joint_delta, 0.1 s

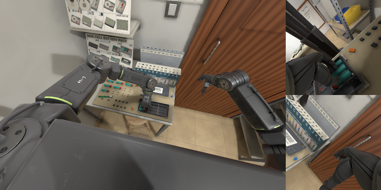R joints 28 52 -31 112 42 -71 30, 527 -264 215, 0 0 -100, 99 14 0, 81, tips 13 -10 103, 18 89 104, 3 89 105, -11 90 102, -24 88 86. L joints 75 14 -119 76 110 -71 -127, 401 63 50, 12 0 -99, 99 -4 12, 22, tips 13 -22 105, 20 -56 106, 5 -57 105, -8 -34 54, -18 -34 49. Torso joints 841. Base. Head 12 60. Camera 119 13 695, 49 11 -87, 21 -98 0

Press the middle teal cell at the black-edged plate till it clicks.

L489490505464504493483499t500500500i500500500m500499501r500500502l501500501 B500500500
